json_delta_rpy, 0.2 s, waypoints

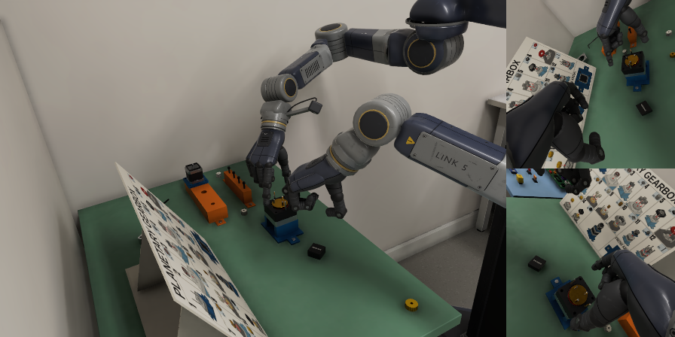R 481 -258 114, -6 13 -99, 85 53 2, 61, tips 15 -5 124, 15 100 126, 6 44 74, -10 40 66, -21 39 60. L 509 -59 171, 0 0 -100, -57 82 0, 27, tips 16 -18 107, 16 -76 108, 6 -44 74, -10 -40 66, -22 -39 60. Base. Camera 846 462 607, -35 -81 -47, -90 44 -9

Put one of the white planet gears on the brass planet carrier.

{"right": {"position": {"x": 7.2, "y": -16.2, "z": 9.1}, "rotation": {"roll": -1.3, "pitch": -0.8, "yaw": 6.0}, "grip": 0.48, "thumb": {"thumb_x": 0.0, "thumb_y": 12.0, "thumb_z": 0.0}, "index": {"index_x": 0.0, "index_y": -11.0, "index_z": 0.0}, "middle": {"middle_x": 0.0, "middle_y": 0.0, "middle_z": 0.1}, "ring": {"ring_x": 0.0, "ring_y": 0.1, "ring_z": 0.1}, "little": {"little_x": 0.5, "little_y": 0.7, "little_z": -0.6}}, "left": {"position": {"x": -0.1, "y": -0.1, "z": 0.1}, "thumb": {"thumb_x": 0.0, "thumb_y": 0.1, "thumb_z": 0.0}, "middle": {"middle_x": 0.0, "middle_y": 0.0, "middle_z": 0.1}, "ring": {"ring_x": -0.1, "ring_y": 0.0, "ring_z": -0.2}, "little": {"little_x": 0.2, "little_y": 0.0, "little_z": 0.1}}}
